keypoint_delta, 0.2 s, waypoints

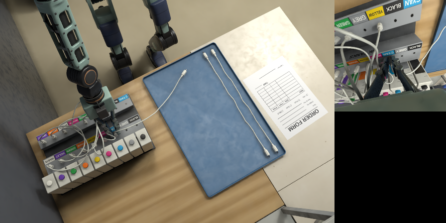R -190 1058 218, 19 89 -41, 89 2 45, 12. Base. Camera 1160, 0 96 26, 100 0 0

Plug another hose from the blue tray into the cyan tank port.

R500496500510501506490500495 B500500500
